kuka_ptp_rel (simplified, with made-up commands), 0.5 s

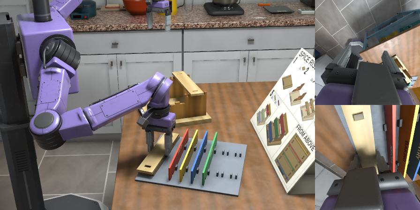R joints 138 127 52 121 -61 -135 4, 305 -515 34, 0 0 -100, 73 -68 0, 48. L joints 126 29 60 72 87 110 -151, 584 193 241, 0 0 -100, 50 -87 0, 94. Torso joints 692. Base. Camera -86 -1545 689, 32 85 -41, 93 -36 -2

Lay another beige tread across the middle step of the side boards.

R: PTP_REL {A1 -1.34, A2 -1.16, A3 2.10, A4 0.25, A5 2.36, A6 -0.74, A7 1.17}
R: GRIP(38.3)
